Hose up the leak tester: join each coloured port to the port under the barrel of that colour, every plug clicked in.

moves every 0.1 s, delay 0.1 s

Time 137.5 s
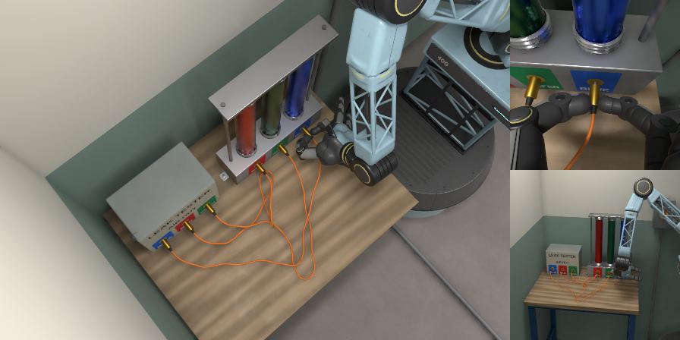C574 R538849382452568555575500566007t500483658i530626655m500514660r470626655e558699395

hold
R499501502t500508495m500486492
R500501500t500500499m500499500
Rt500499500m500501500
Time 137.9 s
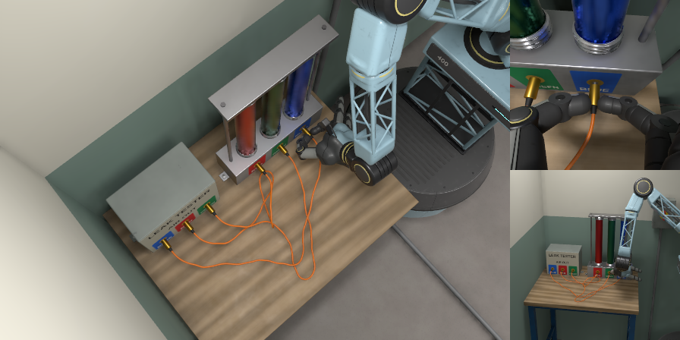C574 R538849382452568555575500566007t500483658i530626655m500513661r470626655e558699395

R500501500
R502503498500503500500t500498500m500502500
R504505495500506500500m500502500
R506507493500508500500t500496500m500504500
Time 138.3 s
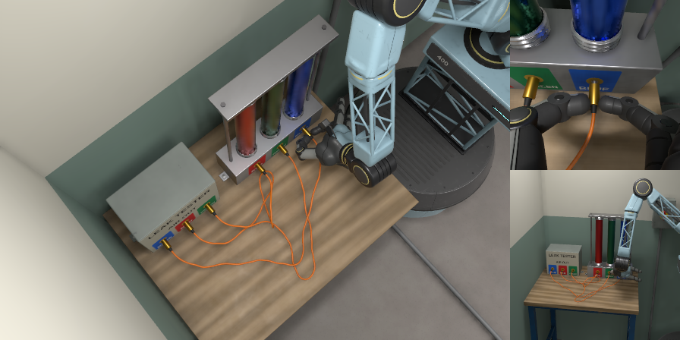C574 R539851381454568557578500563011t500481658i530626655m500515661r470626655e557701393

R505506493500508500500t500496500m500503500
R503504496500505500500t500498500i500499501r500499501
Rt500501500
R501500500
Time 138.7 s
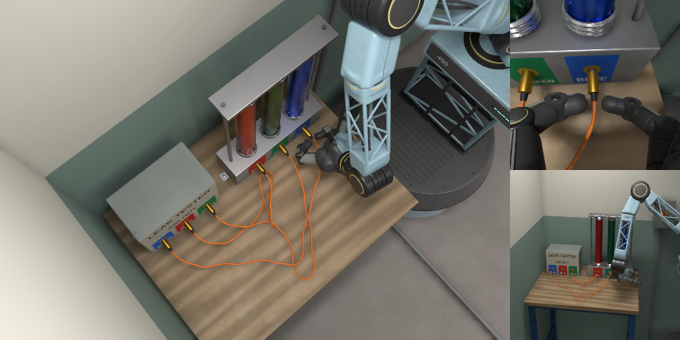C574 R540852379458568560583500556016t500479658i530626656m500518661r470626656e556704391

Ri500499501r500499501
Rm500500499
hold
hold
R500499499
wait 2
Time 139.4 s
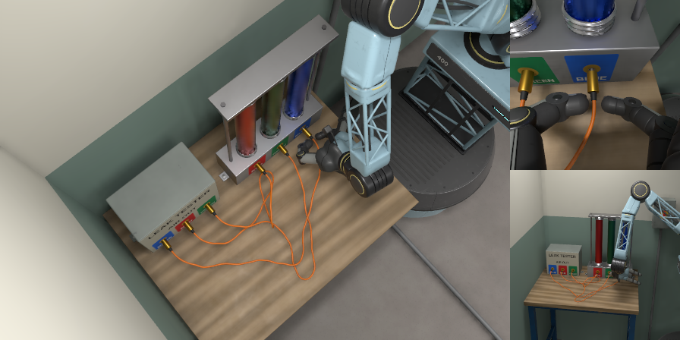C574 R540852379458568560582500557014t500480658i530625657m500518660r470625657e556704391

hold
Rt500503500m500497500
Rt500505500m500495500
hold
Rt500504500m500495500
Rt500504500m500495500
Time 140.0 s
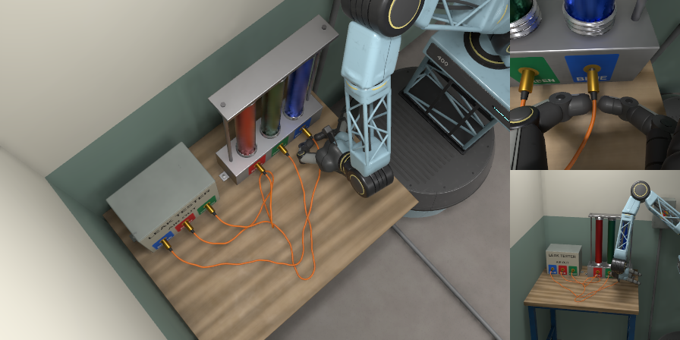C574 R540852379458568560582500557005t500484658i530625657m500513660r470625657e556704391

Rm500495500
Rt500499500m500495500
Rt500500499m500499499
Rt500507495i500497502m500488493r500497502
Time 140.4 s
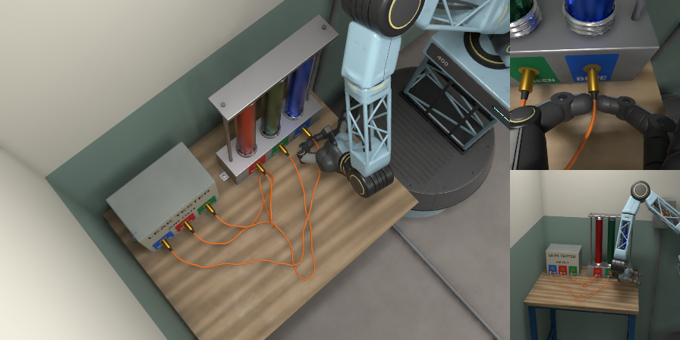C574 R541852378458568560582500557003t500484658i530625657m500511661r470625657e556704391

Rt500513492i500493506m500482488r500493506
Rt500512493i500492507r500492507
Rt500511494i500492506r500492506
Ri500492506m500484490r500492506
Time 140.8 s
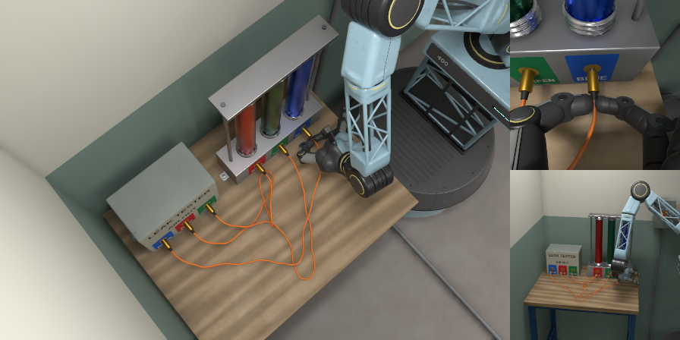C574 R540852379458568560582500557000t500486657i530617663m500509659r470618663e556704391

Ri500492506r500492506
Ri500492505r500492505
Ri500492505r500492505
R500499501i500494504r500493504
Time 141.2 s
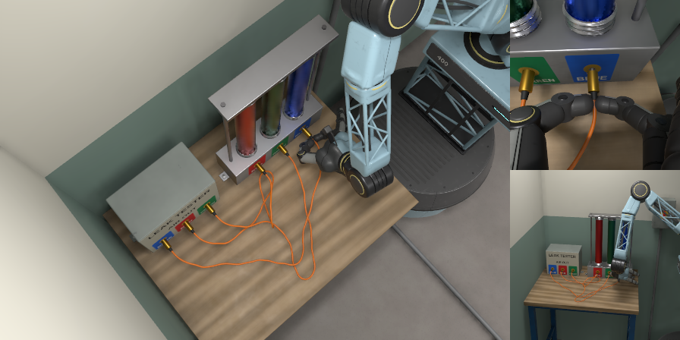C574 R540852379458568560582500557000t500486657i530607670m500509659r470607670e556704391

R499499502i500493504r500493504
R498499504r500493504
R497499505t500513492i500497502m500480487
R496499506t500515491i500497501m500477484r500496502
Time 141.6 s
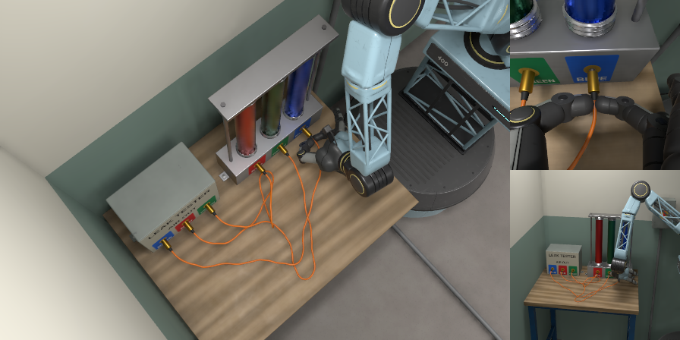C574 R540852379458568560582500557000t500486657i530601674m500509659r470600674e557703391

R495500508t500517489m500474481
R494500509t500519488i500499500m500471479
R494500510t500521486i500497501m500468476r500498500
R493500510i500496501m500467475
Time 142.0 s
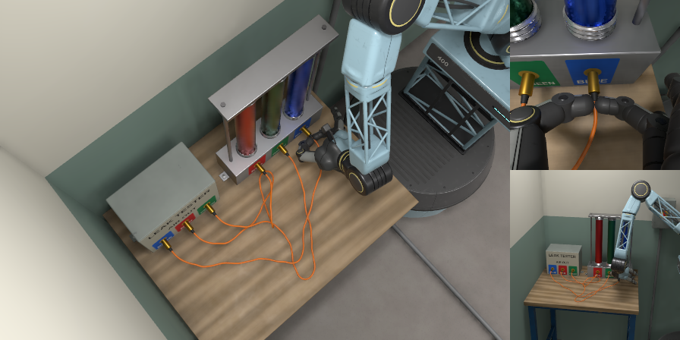C574 R540852380458568560582500557000t500488656i530599675m500508657r470597675e556703392

R493499510t500521486m500468476r500498501e497500510
R492499512500501500500i500498501r500498501
R490499514
R489498515
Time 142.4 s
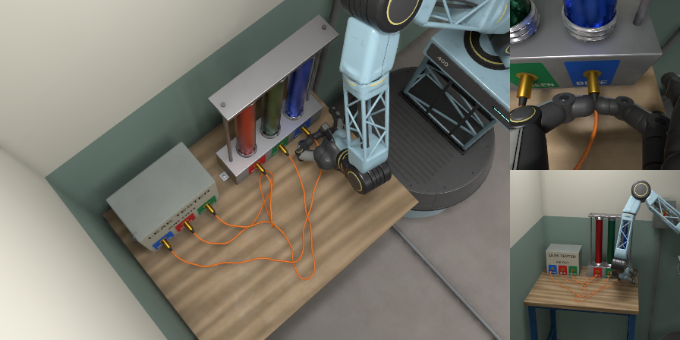C574 R539852380459569560582500557000t500488655i530595676m500508656r470595676e556703393

R488498516
R500499501500500500500t500520488m500469478 B500500500
hold
hold
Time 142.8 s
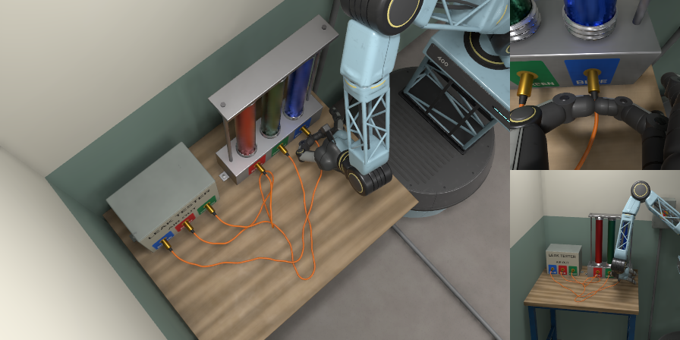C574 R540852380458568560582500557000t500489655i530595676m500506656r470594676e556704392

Rt500517489m500474482r500501500
Rt500515491i500502499m500476485r500502499
Rt500513493i500504498m500479488r500504498
R499498504t500511494i500506497m500482490r500505497
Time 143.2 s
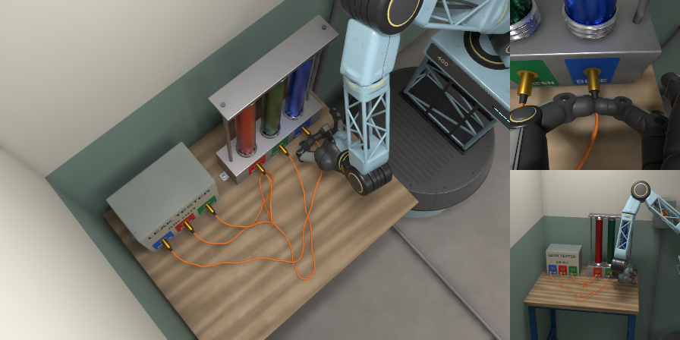C574 R540852380459568560582500557000t500489656i530596676m500506656r470596676e556704392

R499499503500501500500t500509495i500507497m500485492r500507497
R500499502t500508496i500507496m500488494r500507496
R500499501t500506497i500507496m500491496r500508496
Rt500504498i500507495m500495498r500507495
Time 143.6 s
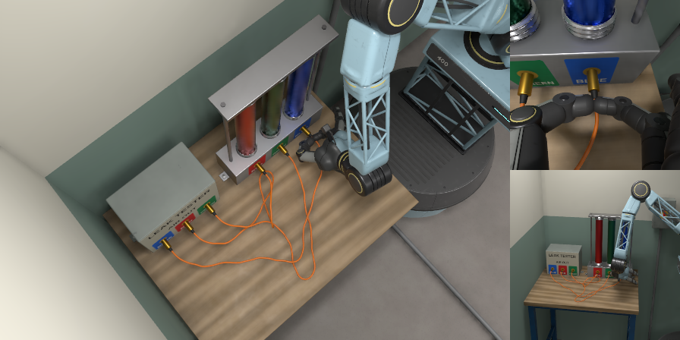C574 R540852379459568560583500556000t500488657i530604672m500506658r470604672e556703392

R500500501t500502500i500508495m500498500r500508495
Ri500508495r500508495
Ri500507495r500507495
hold
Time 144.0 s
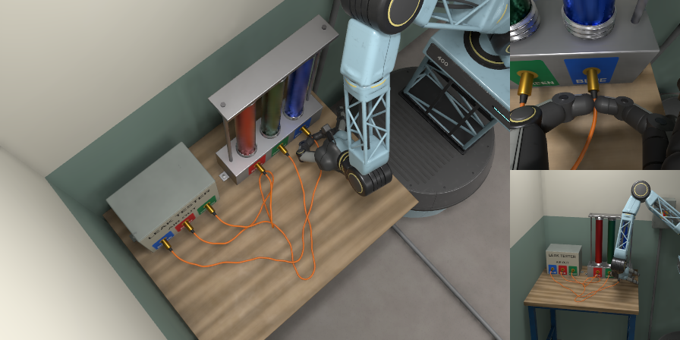C574 R540852379459568560583500556000t500487658i530613666m500509660r470614666e556703392

R500500500t500503498i500504497r500503497
hold
R501500499r500502499
hold
Ri500499501r500500501
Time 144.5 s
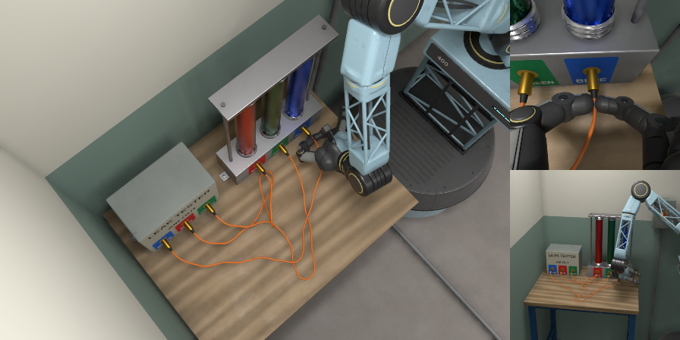C574 R540852379459568560583500556000t500486658i530617663m500509660r470617663e556704392

hold
hold
Rt500503498m500496498r500499500
R501499499t500497499i500503498m500504499r500502498
Rt500489500i500507495m500513500r500506494
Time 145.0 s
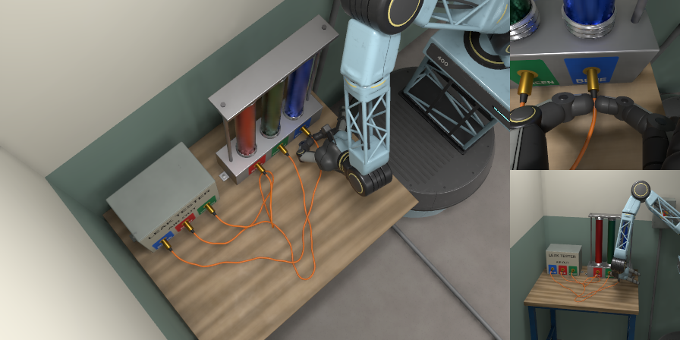C574 R540852379459569560583500556000t500486658i530616664m500509660r470616664e556703392

R501499499t500485500i500508494m500517501r500508493
Rt500487500m500515501
Rm500508500
Rt500497500r500502499
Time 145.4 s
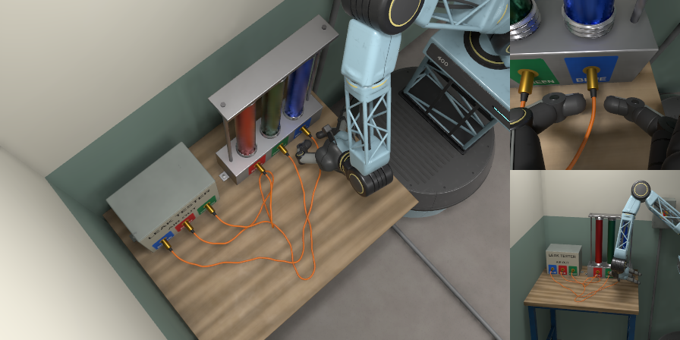C574 R540852379459569560583500556028t500473658i530623658m500525660r470623657e556703392

Rt500499500i500502498
hold
hold
hold
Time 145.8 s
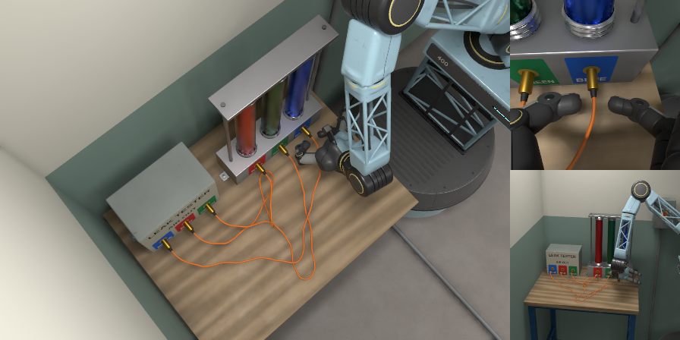C574 R540852379459568560583500556032t500471658i530623659m500526660r470625657e556703392

R500499500i500503497
R501497499
R504492495
R508486491
R512479486501500501500
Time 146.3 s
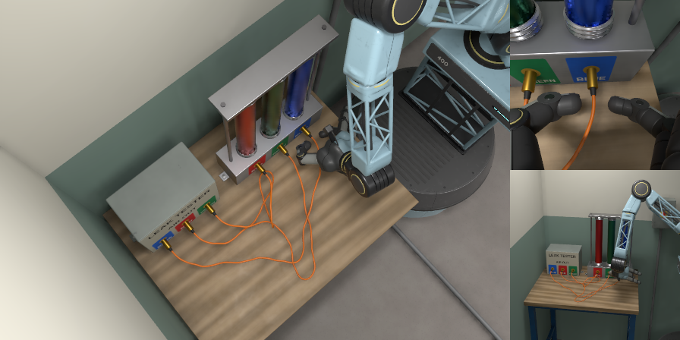C574 R542848377459569560583500556032t500471658i530622659m500526660r470625657e559701391

R516474482502500502500
R519471478503500502500e516487488
R520470475503500502500
R520471475504501502500
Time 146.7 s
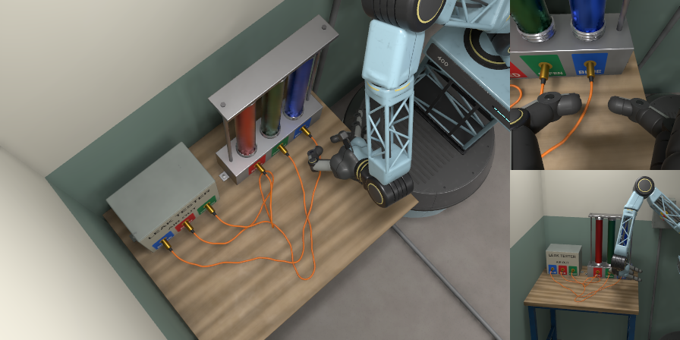C574 R550837368457566562582500557032t500471658i530622659m500526660r470625657e566695387

R521471474504501502500
R522473474504500502500
R520475477504500503500e514495483
R517479480504500502500
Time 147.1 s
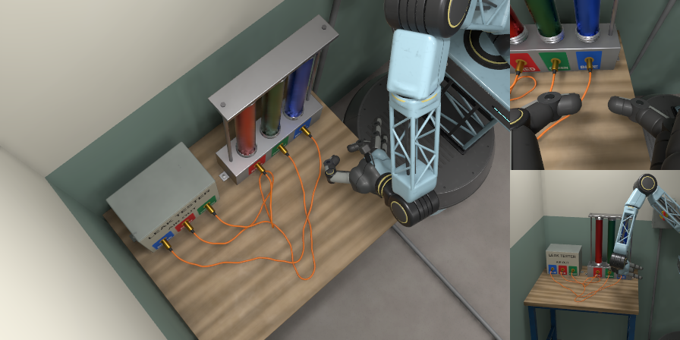C574 R559825357455561565582501557032t500471658i530622659m500526660r470625657e573690380

R513484484503500502500
R509489489
R506494493501501501500
hold
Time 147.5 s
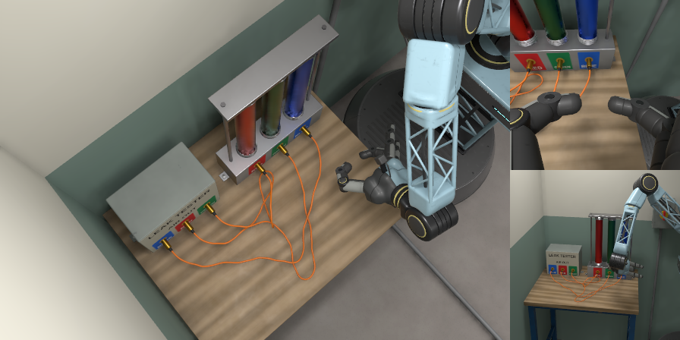C574 R563819352454558567583501556032t500471658i530622659m500526660r470625657e577689376

R500500500501500500500
hold
hold
hold
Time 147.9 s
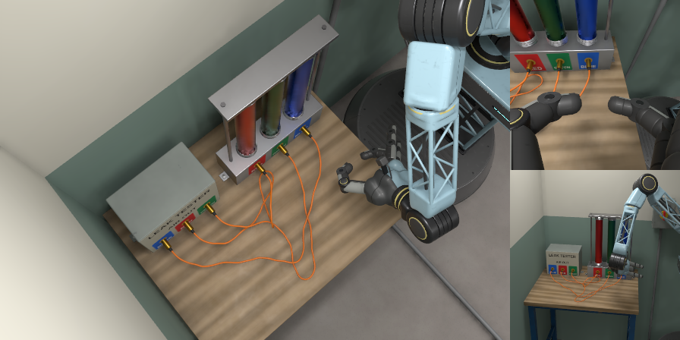C574 R563819352454557568583500556032t500471658i530622659m500526660r470625657e577690375

hold
hold
hold
hold
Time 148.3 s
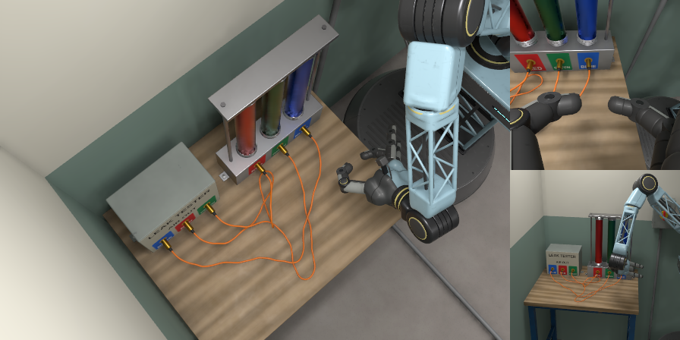C574 R563819352454557568583500556032t500471658i530622659m500526660r470625657e577690375

hold
hold
hold
hold
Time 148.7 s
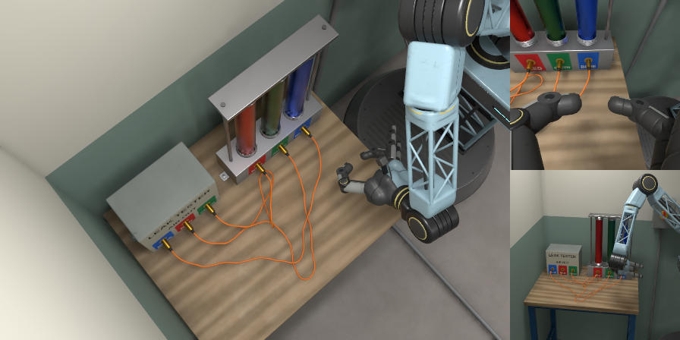C574 R563819352454557568583500556032t500471658i530622659m500526660r470625657e577690375

done
